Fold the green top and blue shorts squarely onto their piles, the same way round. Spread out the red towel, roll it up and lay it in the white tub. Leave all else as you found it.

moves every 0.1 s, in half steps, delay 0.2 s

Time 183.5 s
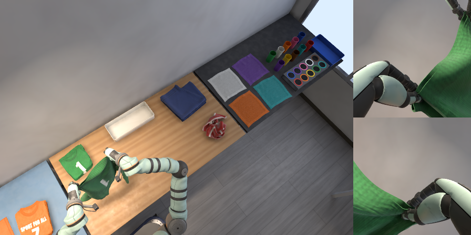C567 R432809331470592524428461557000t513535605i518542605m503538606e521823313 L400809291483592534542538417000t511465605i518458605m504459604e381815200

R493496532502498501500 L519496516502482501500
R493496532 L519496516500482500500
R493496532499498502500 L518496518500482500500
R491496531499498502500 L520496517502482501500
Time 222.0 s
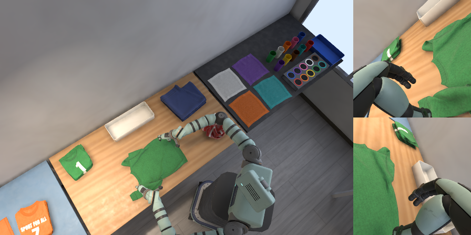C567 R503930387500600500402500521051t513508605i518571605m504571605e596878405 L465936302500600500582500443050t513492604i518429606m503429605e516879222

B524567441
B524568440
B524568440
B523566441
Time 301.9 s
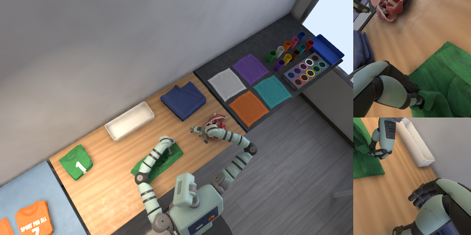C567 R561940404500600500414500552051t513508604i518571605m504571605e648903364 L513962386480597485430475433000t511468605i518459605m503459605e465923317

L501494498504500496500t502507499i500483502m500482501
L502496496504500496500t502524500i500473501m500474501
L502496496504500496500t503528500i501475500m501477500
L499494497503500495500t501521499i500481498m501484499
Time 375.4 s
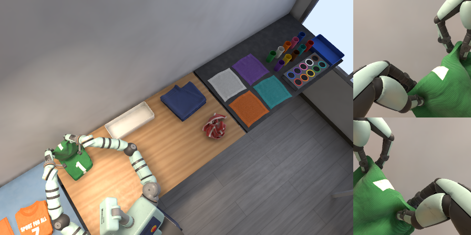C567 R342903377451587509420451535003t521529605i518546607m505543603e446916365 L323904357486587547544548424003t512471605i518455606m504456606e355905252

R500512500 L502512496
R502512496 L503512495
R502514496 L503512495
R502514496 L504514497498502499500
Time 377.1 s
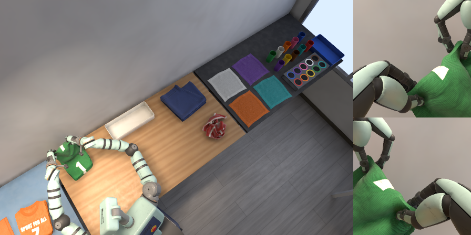C567 R341914378452587508420452536003t521529605i518546607m505543603e447922366 L322914358486587547544548424003t512471605i518455606m504456606e353911251

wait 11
R505504494 L506504492
R507512490 L510512489
R508516488 L510516489
R510516489 L511516488
R510516489 L511516488
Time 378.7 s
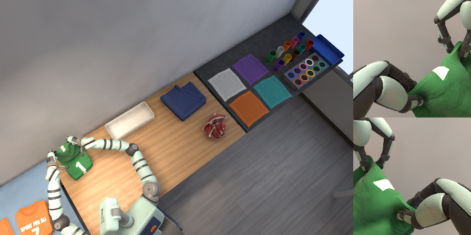C567 R342916377451587508420452535003t521529605i518546607m505543603e448923366 L323916358486587547544548424003t512471605i518455606m504456606e352912250

R510514489 L510516489501502498500
R510512489499500497500 L511514488
R510510489 L512512486
R511510488 L512510486
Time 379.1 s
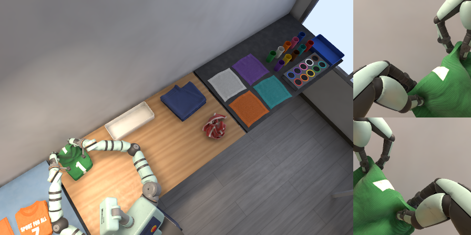C567 R344920375451587508420452536003t521529605i518546607m505543603e450926368 L324920356487587547544548424003t512471605i518455606m504456606e350915247

R512510486 L511508488
R513508488 L513510488
R513510488 L513512487e494504490
R513510488 L512510486498500499500e496504491
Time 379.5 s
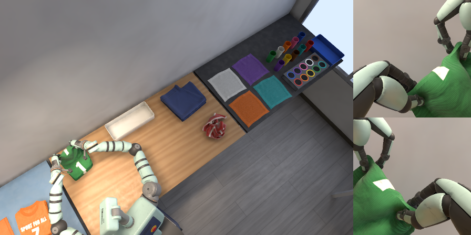C567 R346924373452588508419453536003t521529605i518546606m505543603e452928368 L326923353487587548544548424003t512471605i518455606m504456606e348918244

R511508488 L511508488e496508494
R512508486 L513510488
R511512488499500497500 L513510488
R511510488 L511510488
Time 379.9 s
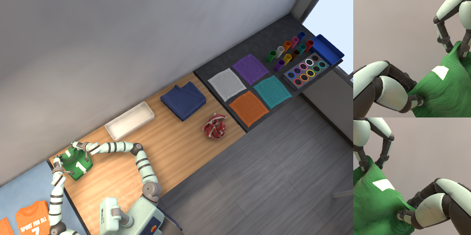C567 R348926371452587508419453536003t521529605i518546606m505543603e455930369 L329926351487587547544547423003t512471605i518455606m504456606e346919241

R513508487 L512510486
R513508488 L513510487
R511510488 L513510488498500499500
R511510488 L511510488
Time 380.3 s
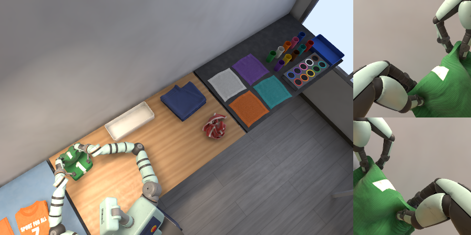C567 R351930368453588508419454536003t521529605i518546606m505543603e457932370 L331930349488587547544547423003t512471605i518455606m504456606e344921238

R510510489 L511508488
R508504493498500499500 L506504492
R504498496
hold
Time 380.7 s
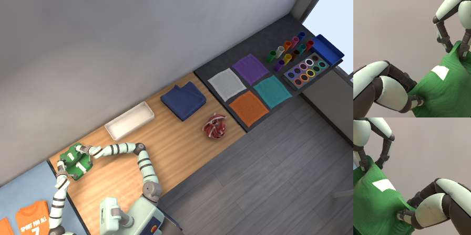C567 R352932367453588508419454536003t521529605i518546606m505543603e459933371 L333932347488588546544547423003t512471605i518455606m504456606e344923236

hold
L504496497
hold
R499496497
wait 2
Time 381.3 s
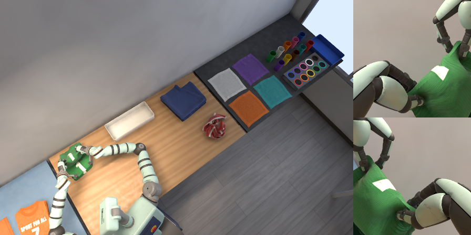C567 R353933366454588507419454536003t521529605i518546606m505543603e459933371 L334933347488588546544546423003t512471605i518455606m504456606e344923236

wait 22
R507502495 L505504494
R512508490 L510510489
R513512488 L513512487
R513512487501500498500 L512510486498498499500
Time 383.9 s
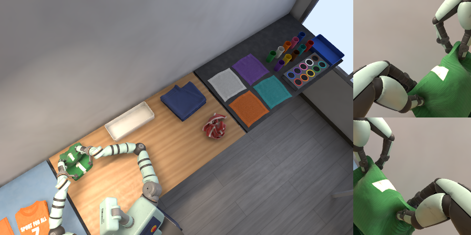C567 R353933366454588507419454536003t521529605i518546606m505543603e459934371 L334933346488588546544546423003t512471605i518455606m504456606e344923236

R513512488 L511510488
R513512488 L513512488498500499500
R513512488498500499500 L513512488
R512512486 L513512488
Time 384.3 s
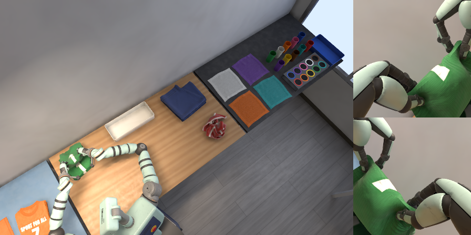C567 R355937364454588508419455536003t521529605i518546606m505543603e462936371 L336937344488588545545546423003t512471605i518455606m504456606e343925234

R512512486 L513512488498500499500
R513512488501500498500 L513512488
R513510488m500493497e506500501 L511512488
R513510488 L511512488
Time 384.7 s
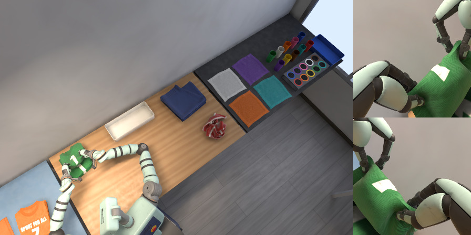C567 R358940361454589507418455536003t521529605i518546606m505543603e464938371 L339940342488589544545545422003t512471605i518455605m504456606e342927232

R513512488499500497500 L513510488498498499500
R513514488m499493496 L513512488
R511510488 L511512488498500499500
R511510488 L511510488
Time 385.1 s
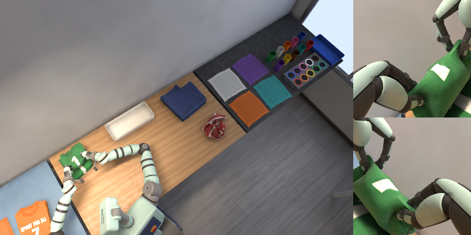C567 R360943359456589507418456537003t521529605i518546606m505542603e466938372 L341943340488589544545544422003t512471605i518455605m504456606e342929230

R510510489499498497500 L510510489498500499500
R510510489 L512510490
R510510489499500497500i497470484 L512510490499500497500
R510510489 L510510489
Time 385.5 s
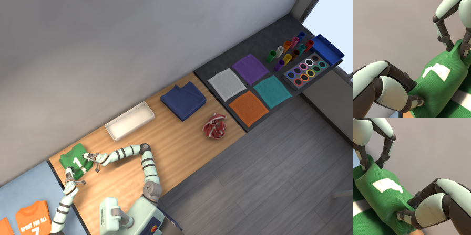C567 R363947357456590507417457536003t521529605i518546606m504542603e468940372 L343947337489590543545543422003t512471605i518456605m504456606e342931229

R510510489499500497500t498539478m500493496 L510510489498500499500
R509508491m500493496 L509508491
R505504494 L505504494498500499500
hold
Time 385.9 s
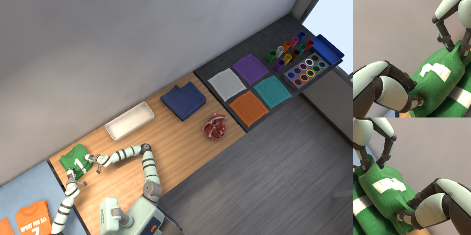C567 R365950355458591506417459537003t520528605i517544606m504542603e469941372 L345950336490590542546542421003t512471605i518456605m504456606e341933227

Ri497471483
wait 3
Rt498540478
L500496500
hold
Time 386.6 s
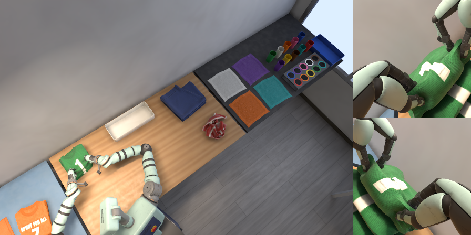C567 R365951355458591506416459537003t521528605i518545606m504541603e469941372 L346951335490591541546541421003t512471605i518456605m504456606e341933227

L503496499
hold
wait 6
R504496497i497471484 L503498495
R506498496t496530486i498480490m500500499 L504498493t504471486i498515492m499506495
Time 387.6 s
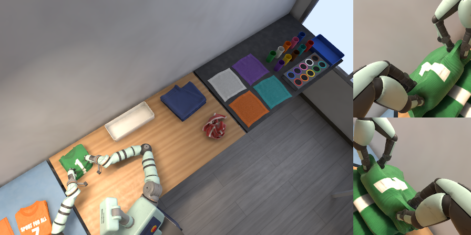C567 R365951355458591506416459537002t521528605i518545606m504541603e469941372 L346951335490591541546541421003t512471605i518456605m504456606e341933227

R507498495t494506497i500504500m499514502 L504498493t501495497i499495499m499490499
R507498495t492485499i500519500m500521502 L503498495t501516500i499483500m499478500
R506498496t493480499i500522498m500524501 L503498495t501521500i500477500m501480500
R506498496t495478499i500521497m500518500 L504500493t501523499i500478499m501482499
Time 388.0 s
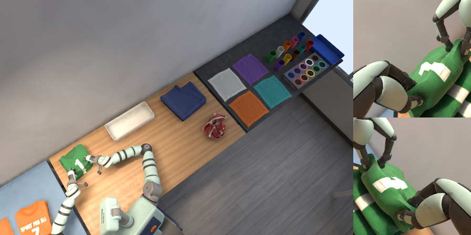C567 R366951354458591506416459537009t518529605i518550607m504550604e470941372 L346951334490591541546541421007t512470604i518452605m503450605e341933227

R506500496t498489499i500510498m500508500 L504500493t500511499i500489499m500492499
Rt499497500i500502500 L504498493t500503500i500498500m500497500
R504498496t500501501 L504498493t499499501
R507498495 L504498493
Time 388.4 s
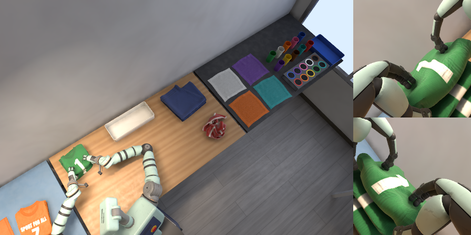C567 R367951354458591506416459537050t512508604i518571605m504570605e471941372 L347951333490591541546541421049t513492604i518430605m504431605e341934226

R506498496t501501500 L505498494m500501500
R506498496 L504498496t500499500
R506498496 L503500495
R504498496 L504500493
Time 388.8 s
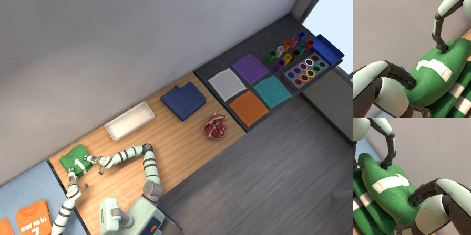C567 R368952354458591506416459537047t512509605i518569605m504569605e472942372 L347952332490591541546541421047t512491605i518431605m504431605e341934225

R504498496 L505498494
R506500496 L505498494
R506498496 L504498493
R506498496 L503498495
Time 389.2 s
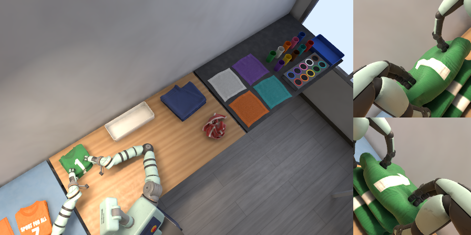C567 R369952353458591506416459537047t513510604i518569605m504569605e472942372 L348952332490591541546541421046t513490605i518431605m504431605e341934224

R504498496
hold
hold
L502496496
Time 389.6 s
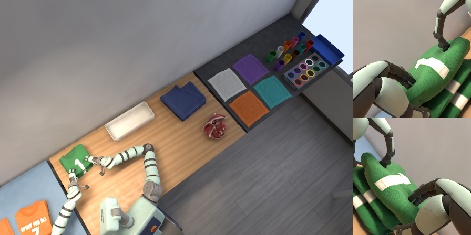C567 R370952353458591506416459537047t513510604i518569605m504569605e473942373 L348952331490591541546541421046t513490605i518431605m504431605e341935224

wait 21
R505496494 L505496494
R511496492 L510496489e498496495
R512496490 L511496488
R513496488 L509496487
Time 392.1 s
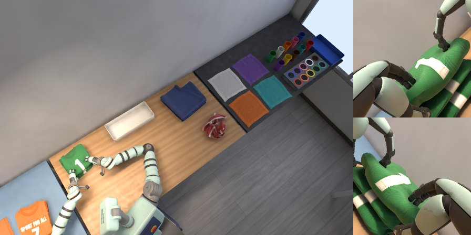C567 R370952352458591506416459537047t513510604i518569605m504569605e473942373 L349952330490591541546541421046t513490605i518431605m504431605e341934223

R512496490 L509498487
R512496490 L511496488
R513496488 L511496488
R512494490 L508496488
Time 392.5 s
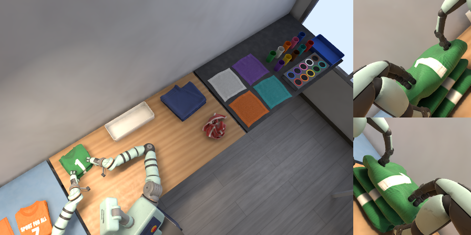C567 R373952350458591506416459537047t513510604i518569605m504569605e475942373 L351952327490591541546541421046t513490605i518431605m504431605e340934221

R512490490 L508490488
R511486492 L508484488
R511482492 L508482488
R512482490 L511484488
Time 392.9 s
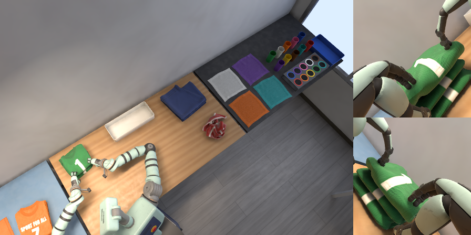C567 R375951349458591506416459537047t513510604i518569605m504569605e476941373 L352951325490591541546541421046t513490605i518431605m504431605e340934220

R512482490 L510484489
R513482491 L509482487
R522476487 L514474478
R532468480 L519468467
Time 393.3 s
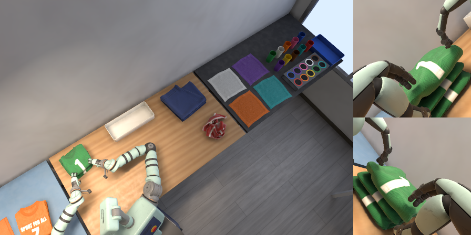C567 R378948347458591506416459537047t513510604i518569605m504569605e477939374 L354948323490591541546541421046t513490605i518431605m504431605e339932219

R537464476 L522466462
R536466478 L522466462
R536466478 L523466464
R536466478 L522466466
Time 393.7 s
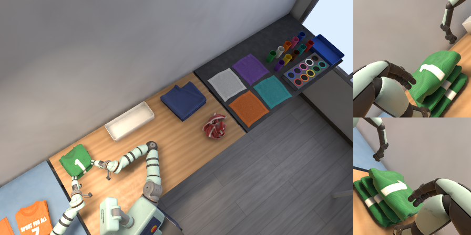C567 R385942343458591506417459537047t513510604i518569605m504569605e480934375 L358942316490590541546541421046t513490605i518431605m504431605e339928215

R536466478 L521466463
R533468479 L520468465
R521480486 L514480478
hold
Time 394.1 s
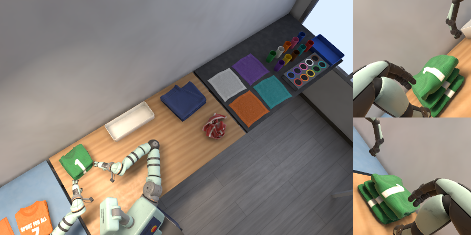C567 R392935339458591506417459537047t513510604i518569605m504569605e483927375 L362935309490590541546541421046t513490605i518431605m504431605e338922211

R500496500
hold
hold
B499497499
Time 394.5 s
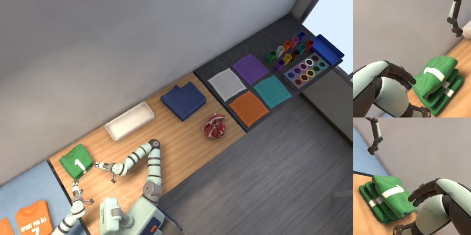C567 R394934338458591506416459537047t513510604i518569605m504569605e484925376 L363934307490591541546541421046t513490605i518431605m504431605e338920210

B497493498
R504498500 B496487497
B494482495
B492477493
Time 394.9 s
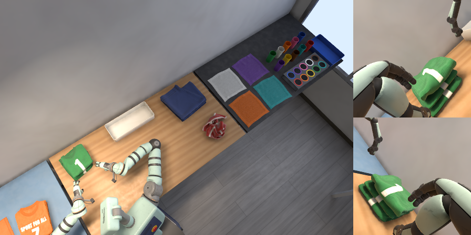C567 R397934340459591506417459537047t513510604i518569605m504569605e488925377 L366934309490591541546541421046t513490605i518431605m504431605e340920212

B490472492
B488467491
B486463489
B485459488
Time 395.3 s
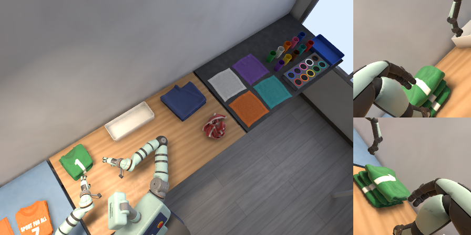C567 R410934349459591507417459539047t513510604i518569605m504569605e502925384 L379934319491591541544541420046t513490605i518431605m504431605e351920222

B483454487
B482450485
B481447484
B479444484
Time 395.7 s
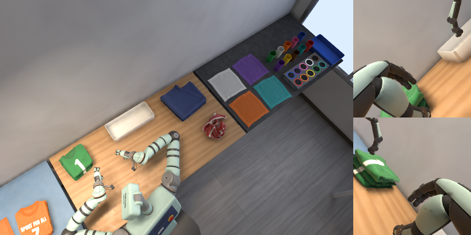C567 R433934363459591509419459542047t513510604i518569605m504569605e526925394 L400934334493591542540541418046t513490605i518431605m504431605e369920239

B478441483
B477439482
B477437482
B476435481
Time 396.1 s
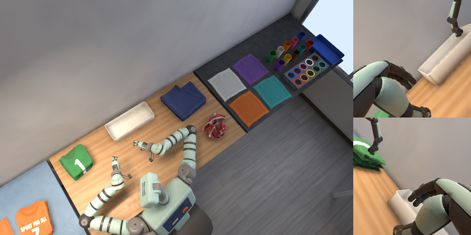C567 R460934378459591511421459546047t513510604i518569605m504569605e550925403 L426934350495591542537541416046t513490605i518431605m504431605e386920254

B475433480
B475433480
B475432481
B475432481
